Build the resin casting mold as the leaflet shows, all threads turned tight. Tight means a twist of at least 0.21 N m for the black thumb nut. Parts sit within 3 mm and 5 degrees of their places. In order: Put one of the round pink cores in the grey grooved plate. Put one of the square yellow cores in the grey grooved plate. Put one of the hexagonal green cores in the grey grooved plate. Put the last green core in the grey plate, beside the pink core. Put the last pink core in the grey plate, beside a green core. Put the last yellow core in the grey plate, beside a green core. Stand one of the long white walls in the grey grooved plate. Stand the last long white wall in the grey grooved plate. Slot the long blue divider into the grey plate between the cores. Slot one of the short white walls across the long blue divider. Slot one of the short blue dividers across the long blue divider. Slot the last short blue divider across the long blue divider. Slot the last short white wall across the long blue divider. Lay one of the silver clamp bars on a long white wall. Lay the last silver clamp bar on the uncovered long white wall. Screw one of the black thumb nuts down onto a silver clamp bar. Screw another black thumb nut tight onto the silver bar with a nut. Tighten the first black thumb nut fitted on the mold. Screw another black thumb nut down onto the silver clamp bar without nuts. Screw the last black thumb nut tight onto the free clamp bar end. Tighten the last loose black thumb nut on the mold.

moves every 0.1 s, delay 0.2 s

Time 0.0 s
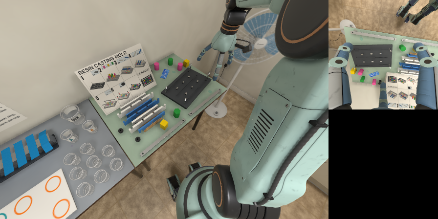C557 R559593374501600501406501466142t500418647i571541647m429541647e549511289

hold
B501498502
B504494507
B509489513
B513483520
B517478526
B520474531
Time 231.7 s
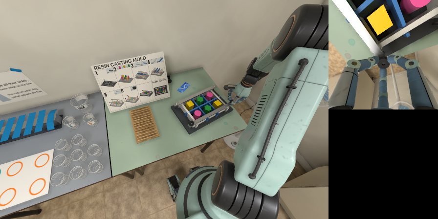C557 R607655369500600500570500571023t500481646i517509646m483509646e574533316

R501499501499553499500
R501499501500553499500
R501499501500553499500
R501499501500542500500t500514493i480494490m514489491
R501499500500520500500i480498491m513486491
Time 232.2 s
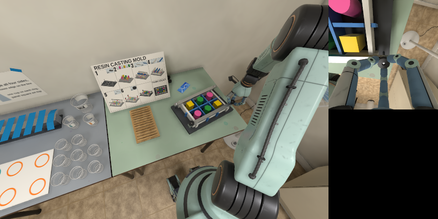C557 R607655369500600499598500479022t500481646i519505645m485513646e574533316

R501499500i480501491m512483491
Ri479502492m511482491
hold
R501499500500507500500i479503491m511481490
R501499499500518500500
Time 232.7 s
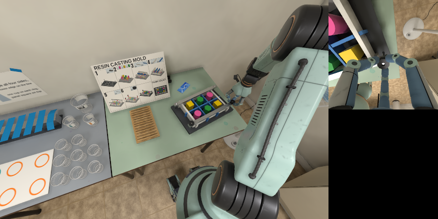C557 R607656369500600500593500463022t500481646i518504645m485513646e574533316

R501499499500526499500i479504491m511480490
R501499499500529499500
R501499499500530500500i478505491m511479490
R501499499500530500500
R500499499500523500500t501513493i478506491m510477489
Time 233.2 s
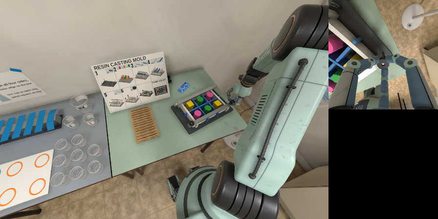C557 R607656369500600500567500426022t500481646i517504645m485513646e575533316

R500499499500512500500
hold
hold
R500499499500513500500
R500499499499526500500
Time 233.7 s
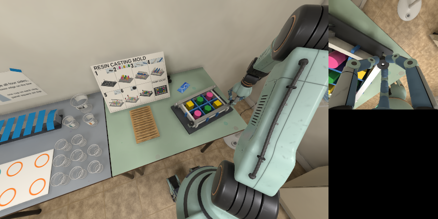C557 R608656369500600500551500414022t500481646i517504645m485513646e575533316

R500499499499531500500
R499499499500529499500
R499499498500519499500
hold
R499499499
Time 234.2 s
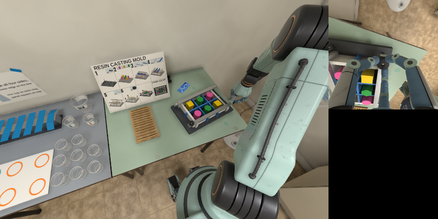C557 R608656369500600500509500400022t500481645i517504645m484513646e574533316

hold
R499499499500503500500
R499499499500512500500
R499499499500522500500
R499499499500528500500
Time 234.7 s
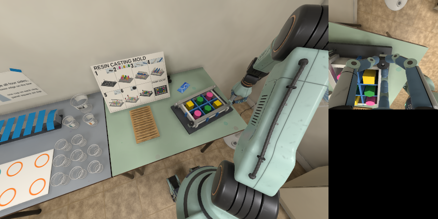C557 R608656369500600500501500400022t500481645i517503645m484514646e574533316

R499499499500527500500
R498499501500517500500t501515493i482503493
R498499502500507500500t501515493i486500494
hold
hold
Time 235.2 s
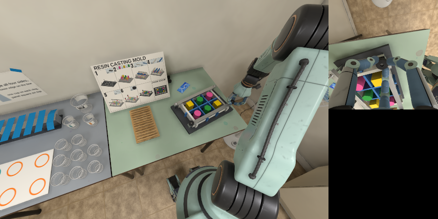C557 R608656369500600500467500406022t500480646i513510644m486515645e574533316

Rt501508497i493499497m505487496
Rt500501500i499500500m500500501
Rt500498500i502501500m498501500
Rt500496500i503503500m495501500
Rt500496499
Rt500497500
Rt500499500
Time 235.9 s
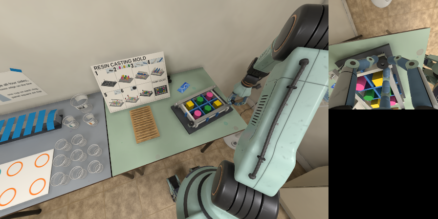C557 R608655369500600500466500406029t500477646i517512645m484518646e574532316

hold
R500500500500488500500
R500500500500468500500
R500500500500455500500i501500500m498500500
R500500500500450500500t500499500i504500501m497498500
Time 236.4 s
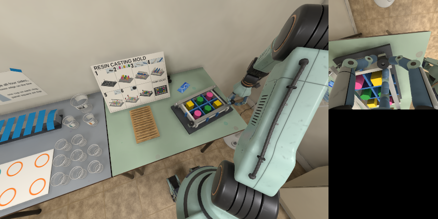C557 R608655369500600500488500401031t500475646i517513645m482518646e574533316

R500500500500449500500t500498500i505500501m496497500
R500500500501450501500t500498501m496497501
R499500500501450501500i503501501
R500500500500449500500m498499501
R500500500500449500500m499499500
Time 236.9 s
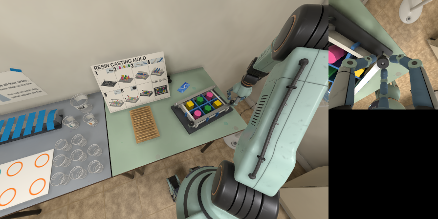C557 R607655369500600500574500432036t500473647i522513646m478514646e574532316

R500500500500450501500
R500500500500461500500t500506500i496498500m504497500
R500500500500481500500
Rt500506500i496497500m504497500
Ri496497500m504498500
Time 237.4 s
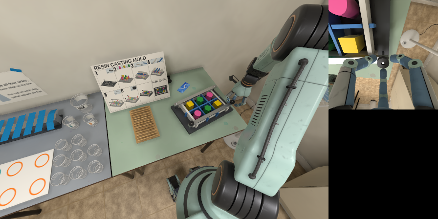C557 R607655369500600499600500500031t500477647i521512646m479512647e574533316

Rt500504498i496497498m505497498
Rt500508496i491495496m510495495
Rm509495495
Rt500508497
Rt500509496i490494495m510494495
Rt500510495i489493494m511493494
Rm512493494
Rt500510496i489493494
Rt500511495i488493493m513493493
Ri487492493
Rt500512495m514492493
hold
Ri486492493
Rt500513494m515492492
Ri486491492
Ri485491492m516492492
R500498500500504500500t500516492i482489489m519490489
R500498500500524500500t500518491i479487487m522488487
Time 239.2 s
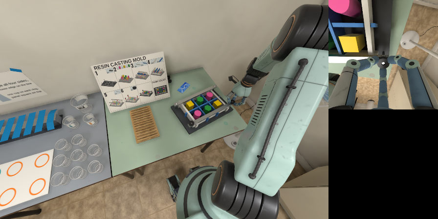C557 R607655369500600499600500500023t500480646i517510645m483509646e574533316

R500499500500546500500t500519490
R501498501500555499500i477489486m520486487
R501498502500554499500i474493486m516483488
R501499500500534500500i474498487m514479487
R501498499500512500500i475502488m512475487
